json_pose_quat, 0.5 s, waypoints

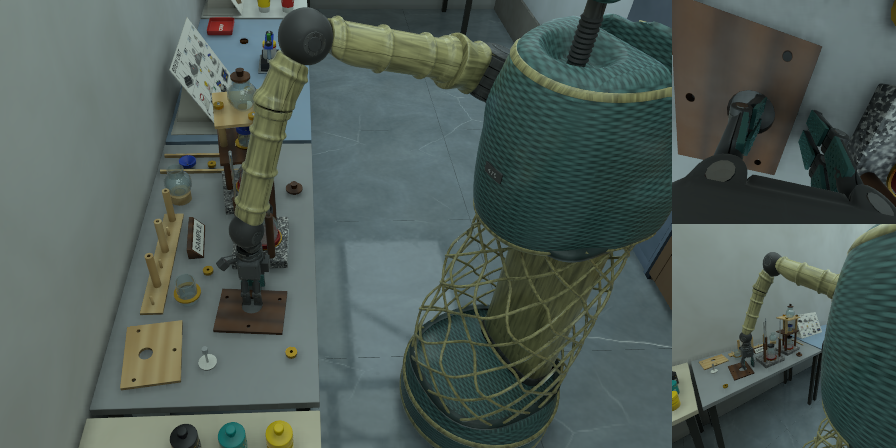R 750 -204 761, 0 0 -100, -45 -89 0, 55. Base. Camera 993 786 1972, -32 -65 -69, -91 42 2
{"arm": {"position": [0.750, -0.204, 0.761], "rotation": [0.001, -0.973, 0.231, 0.001], "gripper": 0.055}, "base": [0.000, 0.000, 0.000]}

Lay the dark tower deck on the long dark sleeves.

{"arm": {"position": [0.751, -0.204, 0.761], "rotation": [-0.004, -0.973, 0.231, 0.001], "gripper": 0.010}}
